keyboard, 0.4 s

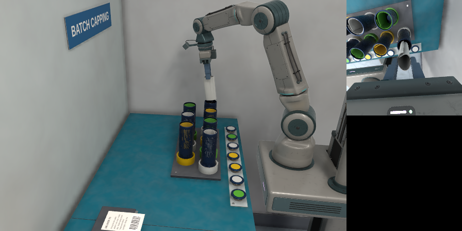R 163 441 1355, 16 99 -4, 20 0 98, 30. Base. Camera 756, 0 43 90, 100 0 0

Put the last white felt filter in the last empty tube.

> a3 f12 w1 x3
